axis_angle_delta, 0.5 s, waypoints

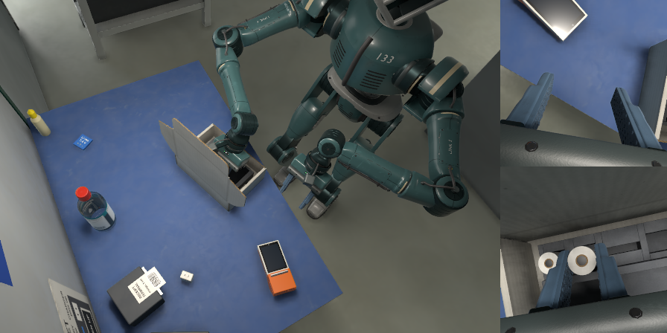R 589 -87 81, 47 2 -88, 7 -100 1, 24. L 501 135 159, 47 3 -88, 7 -100 0, 61. Base. Camera 940 285 1136, -37 -27 -89, -72 69 9

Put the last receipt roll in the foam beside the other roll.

right position: 0.1 0.1 -1.4; rotation: 0.39 0.91 -0.15 0.3; gripper: 1.8
left position: 0.0 0.0 0.0; rotation: 0.10 0.15 -0.98 0.8
base: 0.1 0.0 0.0
